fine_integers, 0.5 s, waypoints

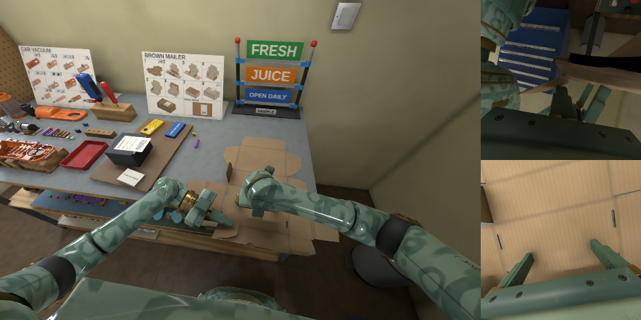R 406 -12 797, 26 0 -97, -1 -100 0, 110. L 331 72 814, -22 -92 -34, 97 -23 0, 0. Base. Head 8 50. Camera 154 11 1336, 64 9 -77, 14 -99 0
40558,-1207,79688,31123,-226,4139,10983,33085,7233,81408,16589,13054,-11675,0,0,0,0,1402,8736

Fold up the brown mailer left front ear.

40403,-1298,79035,31129,-104,4007,10990,35683,10178,83332,15187,14247,-10618,50,-2,-2,0,1407,8735
